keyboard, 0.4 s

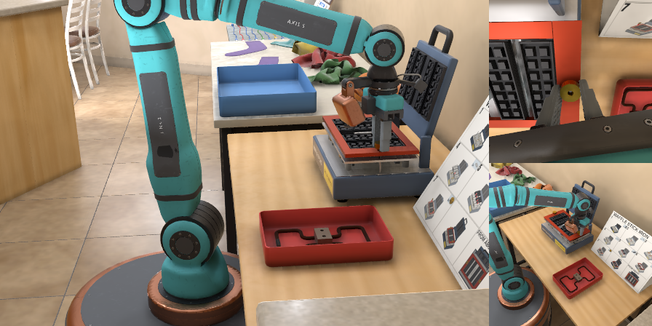R 295 499 1429, 0 100 0, 27 0 -96, 27. Camera 639, -1 35 94, 100 3 0

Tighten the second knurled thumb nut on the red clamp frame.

> z15
